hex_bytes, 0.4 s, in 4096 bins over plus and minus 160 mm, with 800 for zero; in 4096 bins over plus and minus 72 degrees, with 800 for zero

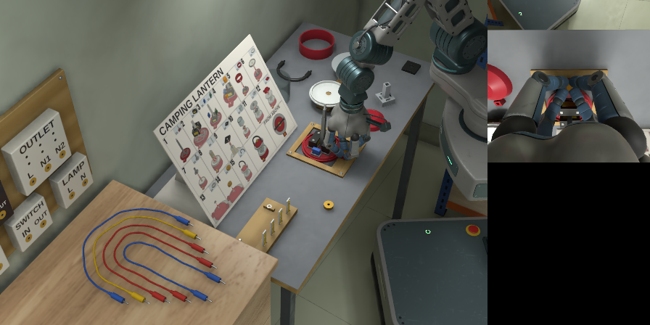R 233 1346 1299, -1 100 0, -97 -1 -23, 9, tips 0 -13 156, 14 0 156, 0 15 156, -14 0 156. Base. Camera 1370, -2 73 68, 100 3 0

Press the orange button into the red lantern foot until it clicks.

801801792800800800FFF8007DC8158318008258008308297CD80082A800800800
